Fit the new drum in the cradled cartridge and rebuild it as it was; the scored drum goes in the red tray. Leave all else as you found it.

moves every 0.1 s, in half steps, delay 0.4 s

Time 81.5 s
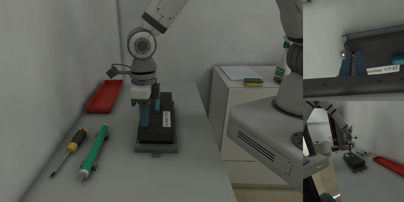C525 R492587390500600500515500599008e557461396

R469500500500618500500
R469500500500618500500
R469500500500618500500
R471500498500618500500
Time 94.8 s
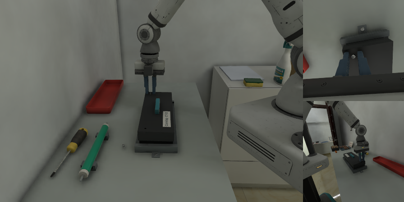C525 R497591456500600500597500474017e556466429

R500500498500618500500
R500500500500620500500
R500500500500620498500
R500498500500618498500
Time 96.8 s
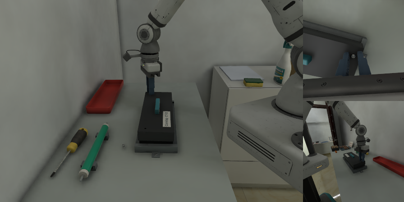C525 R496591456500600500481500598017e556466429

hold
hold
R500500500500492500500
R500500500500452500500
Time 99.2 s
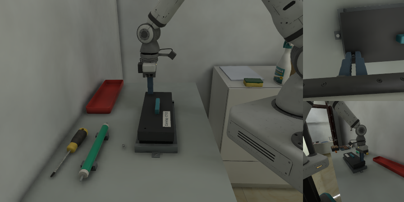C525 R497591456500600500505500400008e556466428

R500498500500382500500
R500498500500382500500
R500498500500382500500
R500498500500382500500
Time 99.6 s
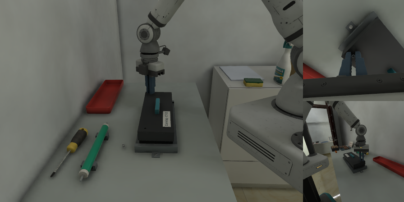C525 R497591456500600500579500438008e556466428

R500498500500384500500
R500498500498394502500
R500498500498414502510
R500498500500448500509
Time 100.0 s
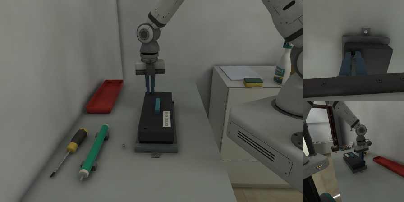C525 R496591456500600500598500518008e556466428

hold
hold
hold
hold
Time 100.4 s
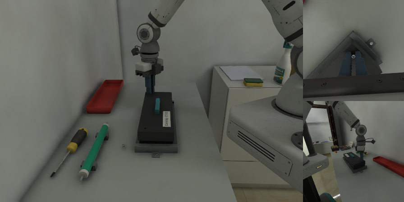C525 R496591456500600500568500573008e556466429

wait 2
R502502498500548500500
R500502498500594500500
R500502500500616500500
R500500500500618500500
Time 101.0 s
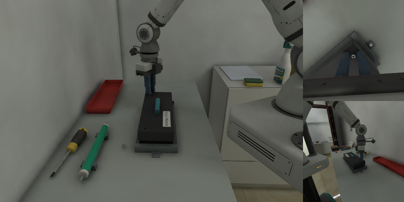C525 R496590456500600500561500579017e556466428

R500500500500620500500
R500500500500618500500
R500500500500618500500
R500500500500618498500
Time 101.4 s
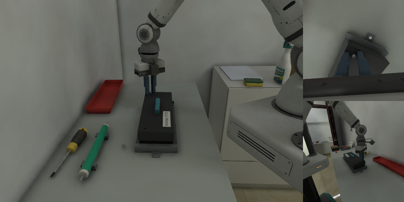C525 R496591456500600500593500537017e556466428

R500498500500620498500
R500500500500620500500
R500500500500618500500
R500500500500618500500
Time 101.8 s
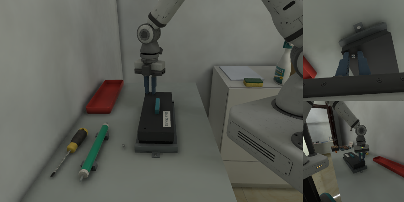C525 R496591456500600500589500454017e556466428

R500498500500618498500
R502498500500618498500
R500500500500618500500
R500500500500620500500
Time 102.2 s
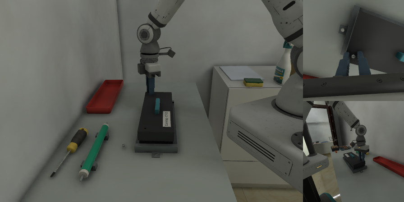C525 R496591456500600500534500406017e556466428

R500500500500620500500
R500500500500618500500
R500500500500618500500
R500500500500618500500
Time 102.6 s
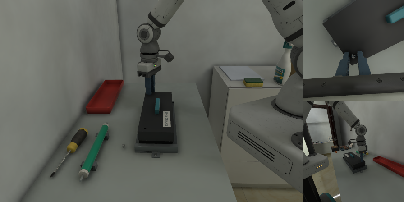C525 R496591456500600500443500418017e556466428

R500500500500618498500
R500498500500618498500
R500498500500620500500
R502500500500620500500
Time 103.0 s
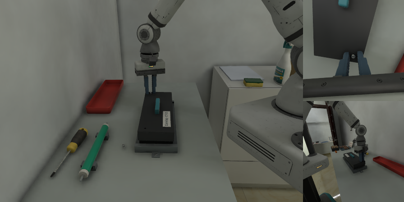C525 R496591456500600500402500479017e556466428

R502500500500618500500
R500500500500616500500
R500500500502604500500
R500500500500586500483
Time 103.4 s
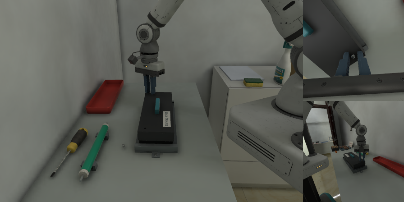C525 R496591456500600500426500568017e556466429

R500500498500552500500
hold
R500498500
hold
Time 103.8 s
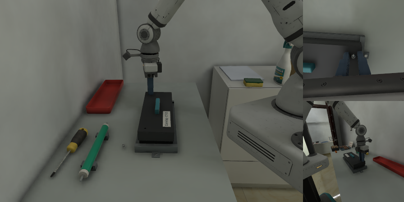C525 R497591456500600500499500600017e556466429

hold
R500498500500492500500
R500498500500452500500
R500498500500410500500
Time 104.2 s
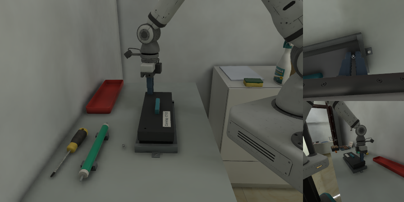C525 R496591456500600500522500598008e556466428

R500498500500388500500
R500498500500382500500
R500498500500380500500
R500498500500382500500
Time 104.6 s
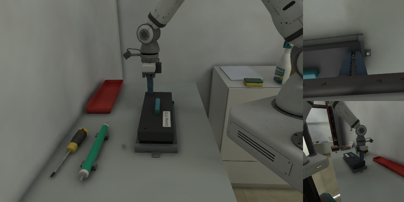C525 R496591456500600500509500600008e556466428

R500498500498382500500
R500498500498382500500
R500498500500382502500
R500498500500380502500
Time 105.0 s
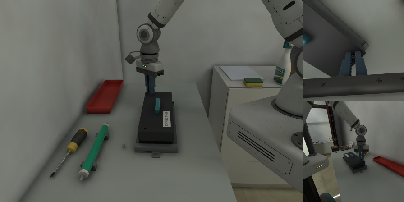C525 R496591456500600500432500574008e556466428

R500498500500380500500
R500498500500382500500
R500498500500382500500
R500498500500382500500
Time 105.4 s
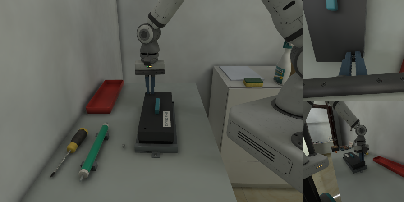C525 R496591456500600500401500487008e556466428

R500498500500380500500
R500498500500380500500
R500498500500382500500
R500498500500382500500
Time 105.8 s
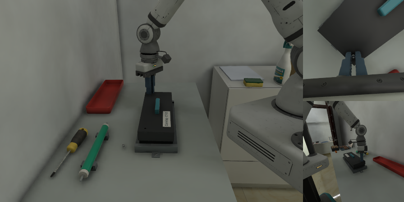C525 R496591456500600500444500417008e556466428

R500498500500382500500
R500498500500382500500
R500498500498382500500
R502498500498380500500
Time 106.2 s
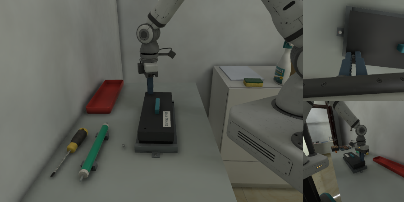C525 R496591456500600500526500403008e556466428

R502498500500380502500
R500498500500382502500
R500498500500382500500
R500498500500384500500
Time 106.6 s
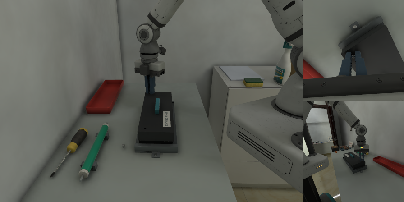C525 R496591456500600500590500456008e556466428

R500498500500396500500
R500498500500414500510
R500498500500448500509
hold
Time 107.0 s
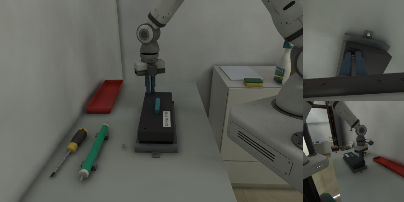C525 R496591456500600500592500539008e556466428

hold
R502498500500500500500
hold
R500500500
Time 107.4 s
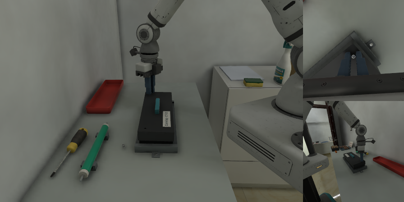C525 R496591456500600500562499579016e556466428

hold
hold
hold
hold
R500500500500548500500
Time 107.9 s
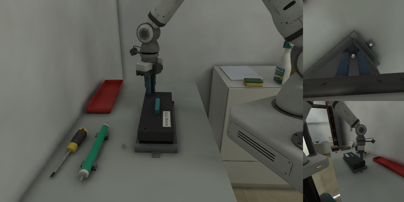C525 R497590456500600500561499579017e556466428

R500500500500594500500
R500500500500616500500
R500500500500618500500
R502500500500620500500
R502500500500620500500
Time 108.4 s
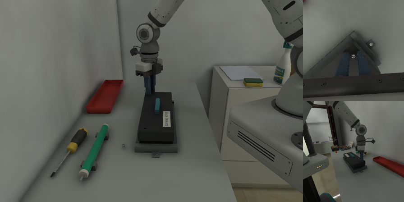C525 R496591456500600500570499571017e556466428

R500500500500618500500
R500500500500618500500
R500500500500618498500
R500498500500618498500
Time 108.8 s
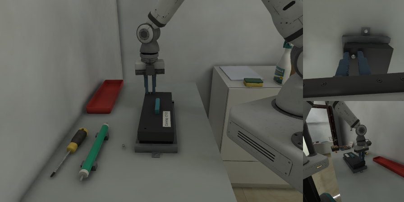C525 R496591456500600500600500506017e556466428

R500500500500618500500
R500500500500618500500
R500500500500620500500
R500500500500620498500
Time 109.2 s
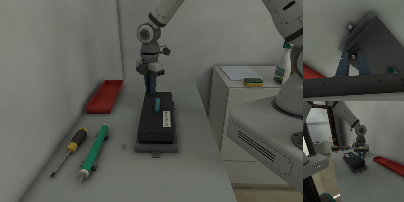C525 R497591456500600500562500421017e556466428

R500500500500618498500
R500498500500618500500
R500498500500618500500
R500500498500618500500
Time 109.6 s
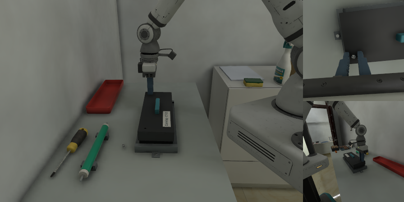C525 R496591456500600500482500402017e556466429

R500500500500618500500
R500500500500620500500
R500498500500620500500
R500500500500618498500
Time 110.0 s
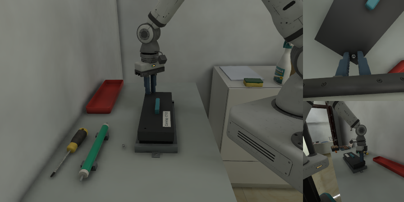C525 R496591456500600500414500449017e556466428

R500500500500618498500
R500500500500618500500
R502500500500618500500
R502500500500616500500
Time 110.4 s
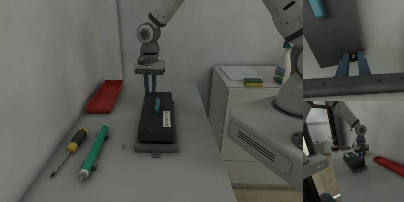C525 R496591456500600500405500532017e556466428

R500500500500606500500
R500498500502586500483
R500498500502552500500
hold
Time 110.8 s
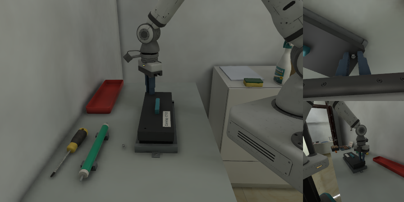C525 R496591456500600500461500592017e556466429

hold
hold
hold
R500500500500492500500
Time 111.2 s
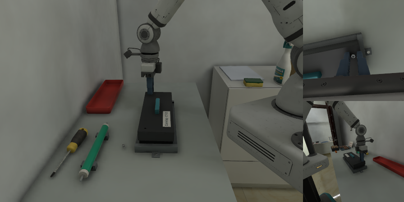C525 R497591456500600501520499598010e556466428

R500500500500452500500
R500500500498410500500
R500500500498386500500
R500500500500382500500
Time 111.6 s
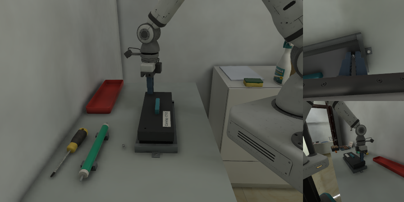C525 R497591456500600501521499598008e556466428

R500500498500382500500
R500500498500382500500
R500500498500382500500
R500500498500382500500
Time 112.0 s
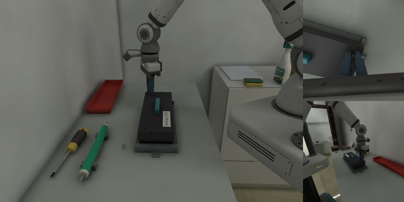C525 R497591456500600500459500591008e556466429

R500500498498380500500
R500500500498380500500
R502500500500382500500
R502500500500382500500
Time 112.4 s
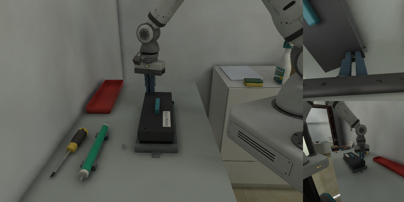C525 R496591456500600501404500529008e556466428

R502500500500382500500
R500500500500382500500
R500500500500380500500
R500500500500380500500
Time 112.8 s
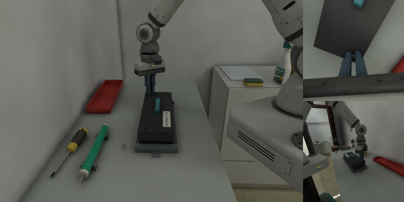C525 R496591456500600500415500447008e556466428

R500500500500382500500
R500500500500382500500
R500500500500382500500
R500500500500382500500
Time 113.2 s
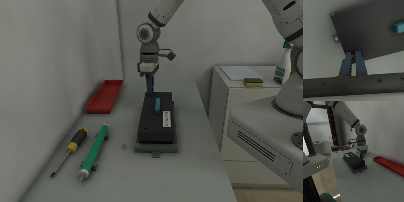C525 R496591456500600500484500401008e556466428

R500500500500382500500
R500498500500380500500
R500498500498380500500
R500500502498382502500
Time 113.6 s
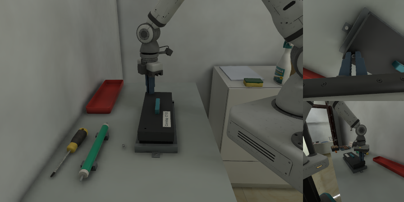C525 R496591456500600500564500423008e556466428

R500500502500382502500
R500500502500384502500
R500500500500396500500
R500500500500414500500
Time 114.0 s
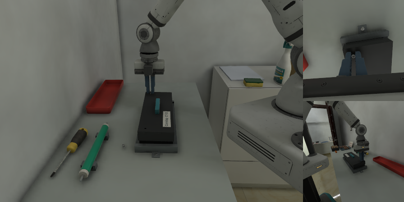C525 R496590456501600500600499497008e556466428

R500498500500448500500
R500498500500480500500
hold
hold
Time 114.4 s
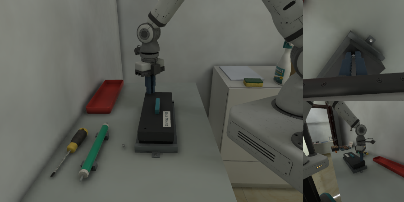C525 R497591456500600500573500568008e556466428

R500498500
R500494500
R500492500
R500490500
R500492500
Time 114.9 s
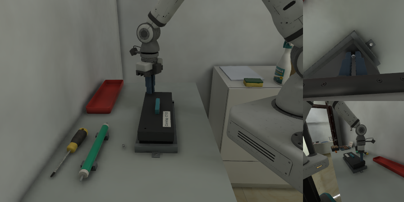C525 R497590456500600500561500579008e556466428

hold
hold
hold
R500492500
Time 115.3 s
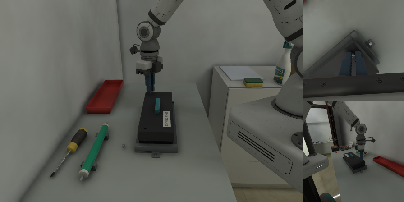C525 R497589456500600500562500579008e557465428

R498484502500506500500
R497482517500536500500
R494486532500572500500
R492492542500596500500
R491496547500606500500
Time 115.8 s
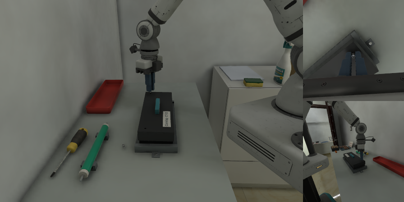C525 R496587456500600500562500579008e558465428

R492500549502610500500
R492506549502606500500
R493530538500588500500
R495558527500566500500
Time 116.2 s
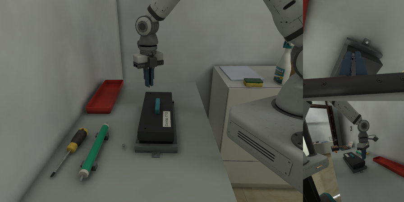C525 R495585463500600500593500536008e558465430

R497576515500536500500
R499578504
R502560500500502500500
R502538500
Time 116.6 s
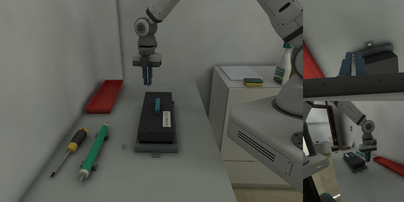C525 R494587471500600500597500474008e556469435

R500518500
hold
hold
hold
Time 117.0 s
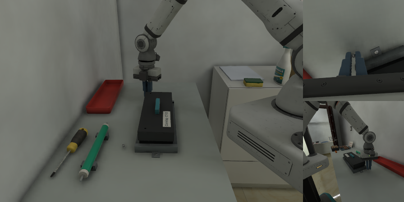C525 R494603473500600500591500459008e550477440

hold
R500502500
R500506500
R500508500
R500508500
R500506500
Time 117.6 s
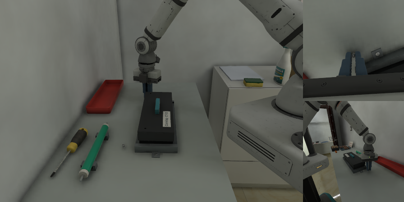C525 R494605473500600500591500459008e549478440

R500504500
R500500500
hold
hold
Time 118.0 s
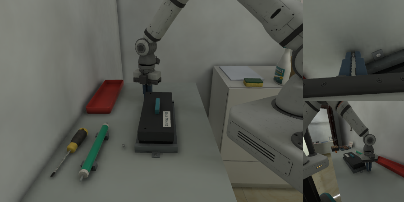C525 R493606473500600500591500459008e548479441

hold
hold
hold
R500500500500500500512
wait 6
R500488500
R500472500
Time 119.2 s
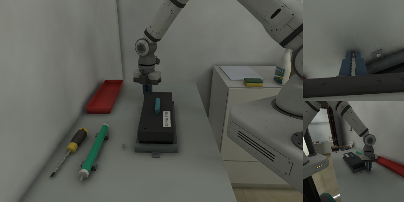C525 R493606473500600500591500459012e548479441

R502444500
R502414498500500500510
R504400479500496500500
R510410447500490500500
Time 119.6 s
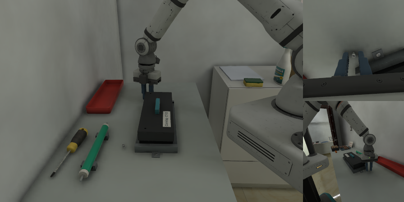C525 R493605473500600500591500459020e548479441

R516440411500482500500
R520472388500478500500
R522494377500474498500
R521502375500474498500
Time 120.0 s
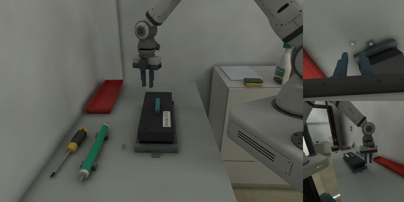C525 R494590472500600500591500460023e555470436

R522502379500476500500
R521500385498478500500
R518500407498482500500
R511500436498486500500
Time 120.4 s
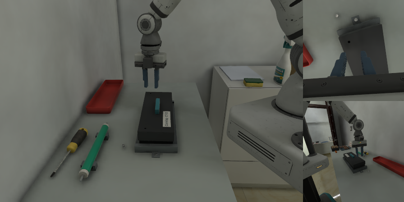C525 R497582451500600501596500474030e561461424

R505500466
hold
hold
R500502500
